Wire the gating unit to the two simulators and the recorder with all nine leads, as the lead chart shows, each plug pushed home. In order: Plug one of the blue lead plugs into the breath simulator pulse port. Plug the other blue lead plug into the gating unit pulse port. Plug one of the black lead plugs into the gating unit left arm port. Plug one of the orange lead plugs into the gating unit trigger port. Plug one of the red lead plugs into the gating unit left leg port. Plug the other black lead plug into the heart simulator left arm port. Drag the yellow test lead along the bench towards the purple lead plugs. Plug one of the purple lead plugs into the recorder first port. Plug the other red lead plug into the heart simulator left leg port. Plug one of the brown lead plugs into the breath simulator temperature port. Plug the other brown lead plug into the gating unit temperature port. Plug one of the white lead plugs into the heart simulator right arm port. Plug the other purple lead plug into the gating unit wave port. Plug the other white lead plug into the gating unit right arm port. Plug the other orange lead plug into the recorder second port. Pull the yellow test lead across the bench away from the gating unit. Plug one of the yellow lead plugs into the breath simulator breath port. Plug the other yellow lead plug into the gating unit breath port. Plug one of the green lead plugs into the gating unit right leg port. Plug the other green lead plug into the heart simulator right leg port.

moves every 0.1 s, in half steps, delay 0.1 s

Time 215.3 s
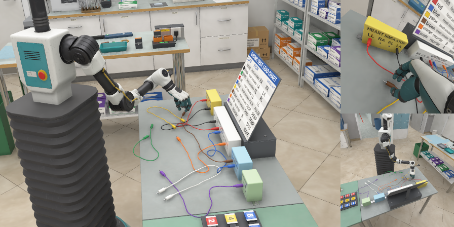C526 R505735737502600507595500468022t514529624i524565625m506565625r490540566l479539560e431690676

R499520498
R497510497
hold
hold
R497498500t501505500i500496500m500495500
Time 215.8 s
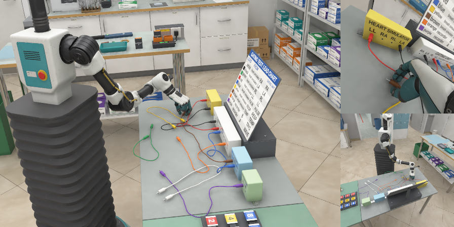C526 R505739737503600507595500468021t514529624i524565625m507565625r490540566l479539560e431690676

hold
Ri500496500m500495500
Rt500504500i500496500m500495500
Rt500504500i500496500m500495500
Rt500499500i500495500m500501500
